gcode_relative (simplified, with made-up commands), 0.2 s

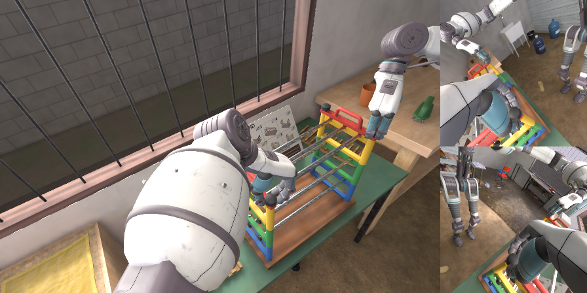R 623 -208 415, 3 -9 -100, -36 93 -9, 23, tips 21 34 153, 34 77 155, 9 78 154. L 624 213 416, 3 9 -100, 19 98 9, 24, tips 21 -34 153, 34 -78 155, 9 -77 154. Base. Camera 364 445 918, 68 -31 -67, -51 -85 -13

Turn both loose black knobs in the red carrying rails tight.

T1 G91 G1 X0.6 Y-0.3 Z-0.4 A-0.3 B-0.2 C-21.0 S8.7
T2 G91 G1 X-0.8 Y-0.7 Z0.1 A0.0 B-0.1 C-21.0 S8.7
